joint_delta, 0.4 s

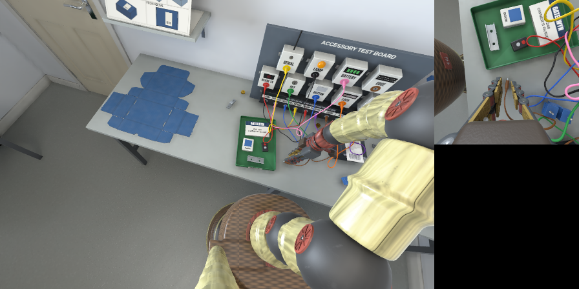R joints 30 -8 55 106 22 31 -123, 378 -142 85, 6 19 -98, 96 -30 0, 22. Torso joints 188. Base. Camera 36 193 907, 43 2 -90, 5 -100 0

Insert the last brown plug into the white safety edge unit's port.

R528525539480553451498500
